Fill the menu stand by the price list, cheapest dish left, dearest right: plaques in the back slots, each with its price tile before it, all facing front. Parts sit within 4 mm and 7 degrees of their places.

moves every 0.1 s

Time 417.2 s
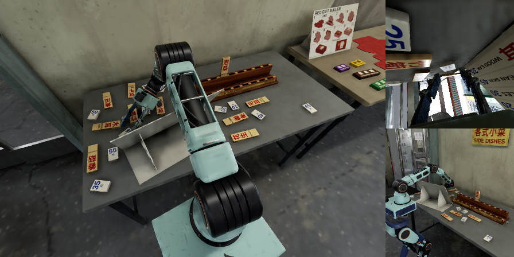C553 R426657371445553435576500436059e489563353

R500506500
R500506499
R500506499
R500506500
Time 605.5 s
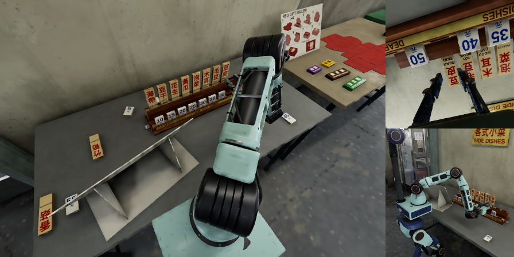C553 R555636429453505588412499453047e547558350

R541506479476505490500e487464487
R550511481466506486500e480461486
R554515481461505484500e477469489
R555515481459503483500e478484496
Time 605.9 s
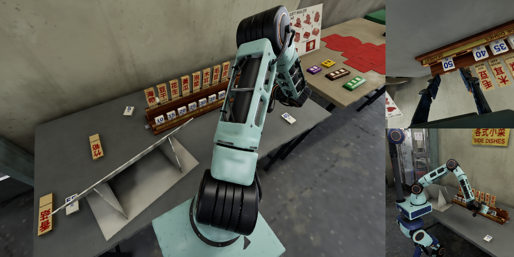C553 R574640421463549579408496460059e540543345

R555515479459501483500e482502506
R556514477459499482500e488520515
R556514475459497481500e497535520
R556514473460495480500e507546520
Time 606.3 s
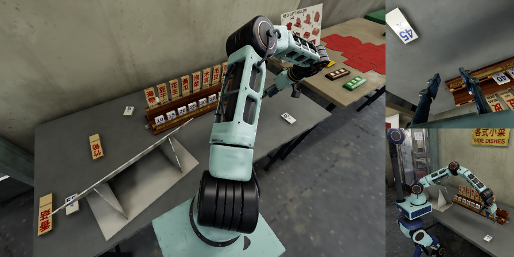C553 R601646409484595528408496461059e537551350

R556513470461493479500e515553517
R553515468464491479500e521555513
R548517469467491480500e520554507
R535517475476493484500
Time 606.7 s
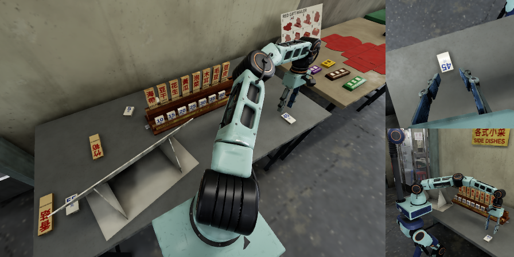C553 R623652395512597477413499451059e545573356

R519515485487495491500
R507509493495497496500
R503506497
hold
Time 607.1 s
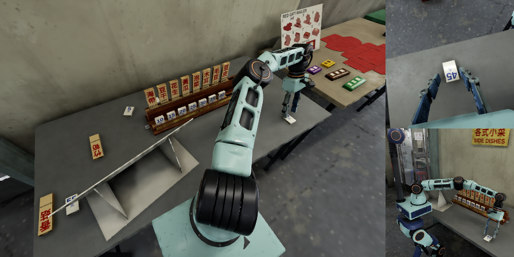C553 R626656392518594470415500448059e547580356

hold
hold
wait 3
R497503501501501500500
R495506502501502500500
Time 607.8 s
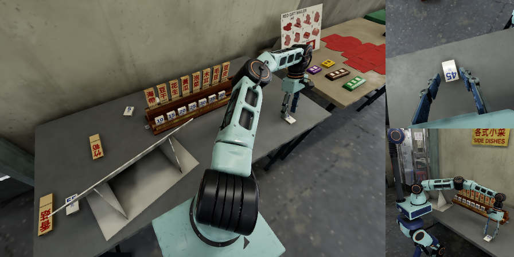C553 R625657393518594471414500449059e546580357

R496508502
R499510501
R500509500
R500507500
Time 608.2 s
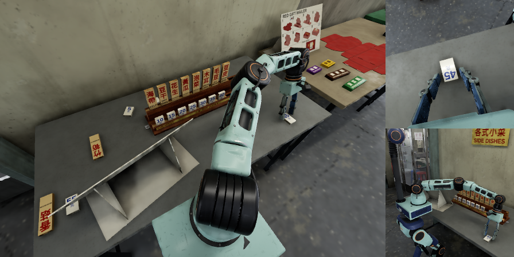C553 R625661393518594471414500449059e546582357

hold
R500502500
R500500500500500500471
hold
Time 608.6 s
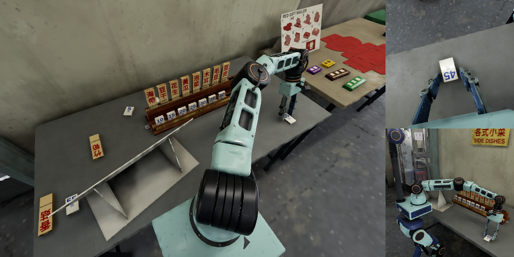C553 R625661393518594471414500449056e546582357

hold
R500500500
hold
hold
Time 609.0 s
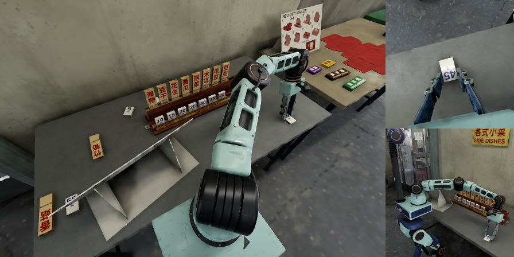C553 R625661393518594471414500449041e546582357

hold
hold
R500496500
R500492500
R499486501501500501500
